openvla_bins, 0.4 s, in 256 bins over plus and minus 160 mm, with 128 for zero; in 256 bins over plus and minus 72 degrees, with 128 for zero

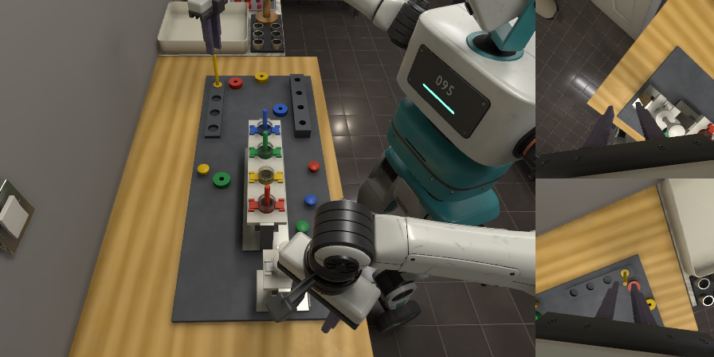R -169 -411 1086, -1 61 79, 48 -69 54, 28. L 75 218 569, -2 61 79, -76 -53 39, 50. Base. Camera 777, 2 -61 -79

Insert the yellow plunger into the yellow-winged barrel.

127 128 130 128 128 128 55 128 128 128 128 128 128 100 128 128 128
